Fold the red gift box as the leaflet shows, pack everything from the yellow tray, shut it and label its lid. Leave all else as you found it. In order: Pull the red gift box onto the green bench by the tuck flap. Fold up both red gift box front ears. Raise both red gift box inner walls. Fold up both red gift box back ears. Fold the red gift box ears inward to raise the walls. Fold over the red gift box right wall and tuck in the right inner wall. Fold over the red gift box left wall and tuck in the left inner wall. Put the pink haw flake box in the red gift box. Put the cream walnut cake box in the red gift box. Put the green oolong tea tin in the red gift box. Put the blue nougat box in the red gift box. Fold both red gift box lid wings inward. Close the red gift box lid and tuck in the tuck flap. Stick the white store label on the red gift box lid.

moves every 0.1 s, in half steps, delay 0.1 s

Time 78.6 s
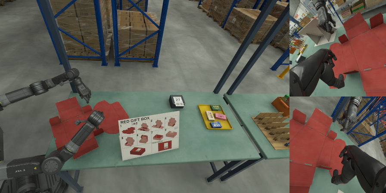C545 R433710391500600500467500594030t516516607i516578608m506543574r491540566l479539559e396696321 L398710443500600500424500566041t517490616i516413619m505455590r490462575l479463563e312694453

Lt499514502m500458516r498437527l491437529
Lt500506500i502495500m500475502l494449506
Lt500502499m500488499l499475494
Lr500494499l501491496
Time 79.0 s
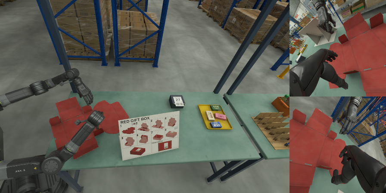C545 R433710391500600500467500594030t516516607i516578608m506543574r491540566l479539559e396696321 L398710443500600500424500566096t516511623i521396625m504401626r487399623l471406607e312694453

Lm500496500l501495497
hold
Ll500498499
hold
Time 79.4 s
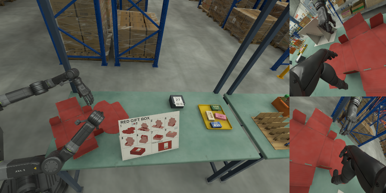C545 R433710391500600500467500594030t516516607i516578608m506543574r491540566l479539559e396696321 L398710443500600500424500566096t515512623i521395625m504393625r487394622l473399604e312694453

Rt501498504i500504506m500500505r499499501
Rt503490513i501513515m499504523r499499515l501498506
Rt500481516i502522516m498526543r498514542l500502529
Rt498477511i504519509m498550542r495547553l496527547
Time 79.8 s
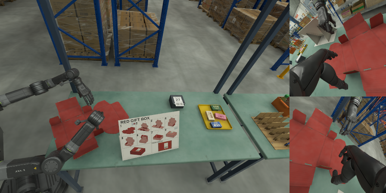C545 R433710391500600500467500594036t517513613i516584616m506543583r490539570l479538561e396696321 L398710443500600500424500566096t515512623i521395625m504393625r487393622l472395602e312694453

Rt500482503i504509502m499557525r498559538l492562536
Rt499492500i503505499m500533507r499551513l493560513
Rt499496499m500518500r501522500l497533497
Rr501512498l500511495
